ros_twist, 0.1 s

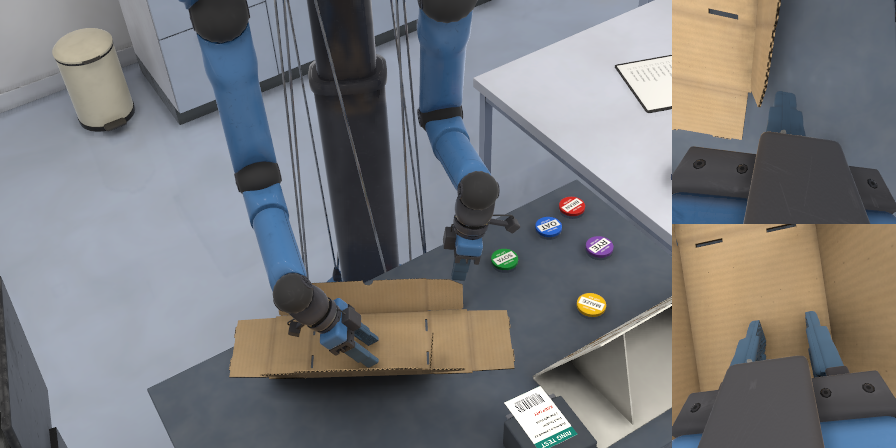R 458 20 21, 2 59 -81, 100 -2 1, 44. L 307 212 65, 5 -17 -98, -100 2 -6, 0. Base. Camera 1525 112 1412, -72 -8 -69, -1 99 -11

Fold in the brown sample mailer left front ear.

right_twist: {linear: {x: 0.000, y: 0.000, z: 0.000}, angular: {x: 0.00, y: 0.00, z: 0.00}}
right_gripper: {position: 0.045}
left_twist: {linear: {x: 0.146, y: -0.014, z: -0.012}, angular: {x: 0.00, y: 0.00, z: 0.00}}
left_gripper: {position: 0.000}
cmd_vel: {linear: {x: 0.000, y: 0.000}, angular: {z: 0.00}}
